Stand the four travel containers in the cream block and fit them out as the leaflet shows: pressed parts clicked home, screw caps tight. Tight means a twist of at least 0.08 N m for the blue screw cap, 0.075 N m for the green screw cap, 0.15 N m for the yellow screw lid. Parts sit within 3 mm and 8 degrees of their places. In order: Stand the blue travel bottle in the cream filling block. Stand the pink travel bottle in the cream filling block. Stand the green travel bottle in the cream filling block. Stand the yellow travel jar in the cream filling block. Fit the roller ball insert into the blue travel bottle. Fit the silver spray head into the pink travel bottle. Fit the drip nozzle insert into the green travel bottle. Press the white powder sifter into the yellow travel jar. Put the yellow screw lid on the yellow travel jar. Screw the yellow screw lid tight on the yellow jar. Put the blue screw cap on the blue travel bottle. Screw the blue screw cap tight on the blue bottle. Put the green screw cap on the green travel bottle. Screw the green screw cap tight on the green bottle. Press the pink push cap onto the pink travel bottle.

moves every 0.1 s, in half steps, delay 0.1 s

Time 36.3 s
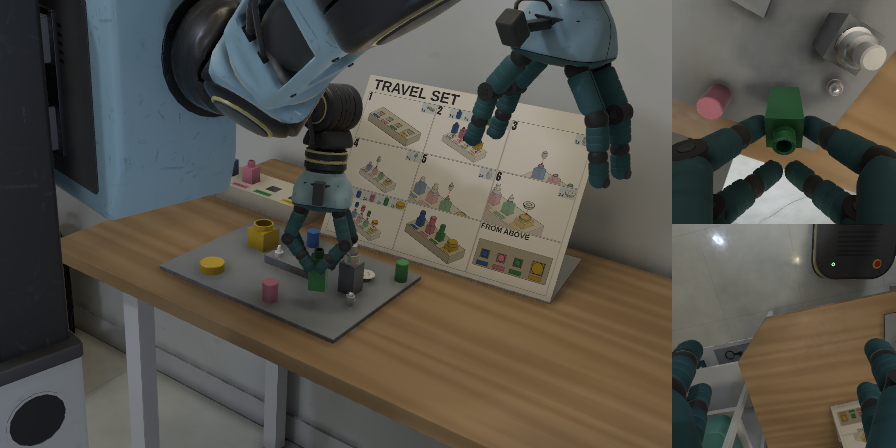C524 R551552418500600500432500573112t519434631i519566631m481566631r481434631e506506356 L502625500497598480599500484020t519518631i519482631m481491628r481509628e445554557

L492494534500496500500t500493498i500513496m500501500r500499500
L484490571500486500500
L479486604500474500500t500492498
L474486630500462500500
L474484639500454500500
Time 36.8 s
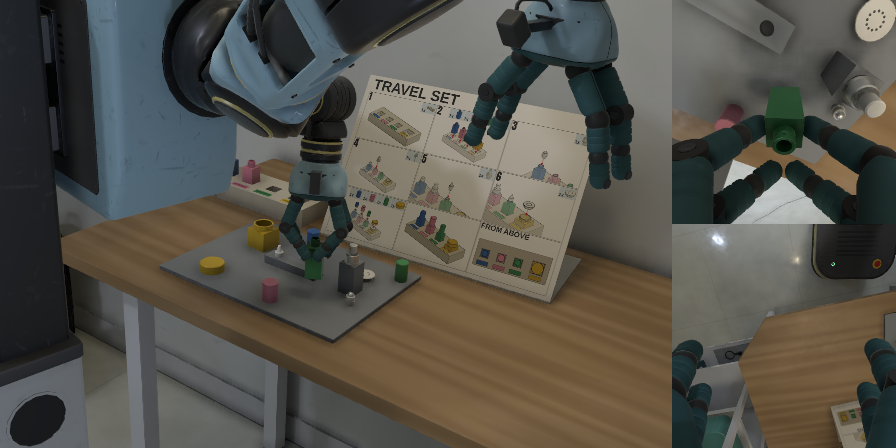C524 R551552418500600500432500573112t519434631i519566631m481566631r481434631e506506356 L500624510498598480600500490020t519518631i519482631m481491628r481509628e438552562

L474484644500450500500t500494499i500510497m500498501r500502501
L475484642500448500500t500496499i500508497m500496501r500504501
L475484642502446501500t500497499i500507498m500495502r500505502e422478521
L475484642502446501500i500505498m500495501r500506501e432480515
L475484642502446501500t500497499m500495501r500505501e441480510
